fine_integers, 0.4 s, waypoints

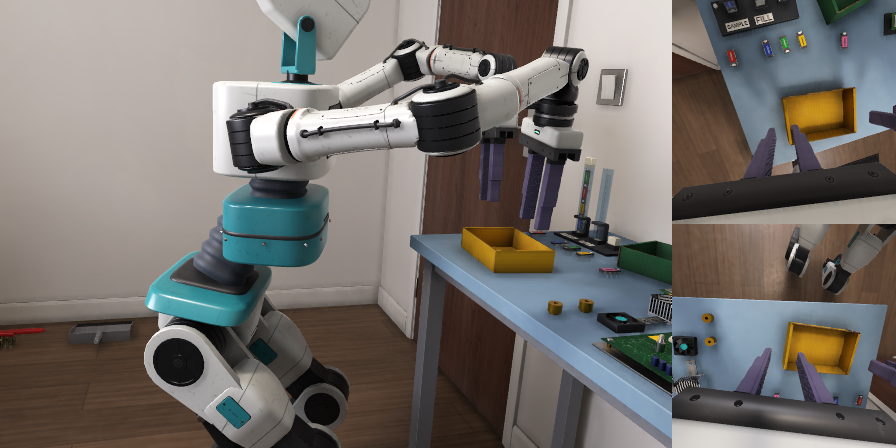R 522 -125 110, -2 11 -99, -24 97 11, 47. L 473 72 109, 3 -11 -99, 24 -96 12, 30. Base. Camera 259 -1160 328, -8 97 -24, 99 10 5
52175,-12475,10964,3732,-31047,-1727,4693,47341,7169,10944,30050,3622,262,2993,0,0,0

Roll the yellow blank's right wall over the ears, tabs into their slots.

52478,-13653,13418,3699,-30894,-2649,7016,47012,8453,13389,29494,3580,247,7195,-3,1,-2
